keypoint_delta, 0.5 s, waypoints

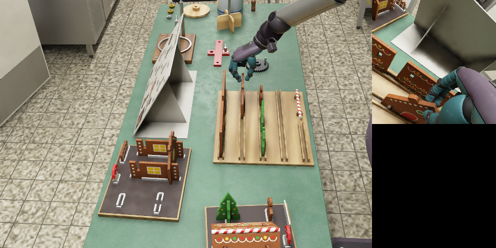R 147 916 1323, 0 100 -1, -100 0 10, 12, tips 15 33 124, 23 59 126, 6 61 125, -10 40 66, -21 39 59. Base. Camera 1058, -4 64 76, 100 6 0

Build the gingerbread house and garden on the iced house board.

R500513500491499501508499499t499502500i500495499m500490500r500500500l500500500 B500500500
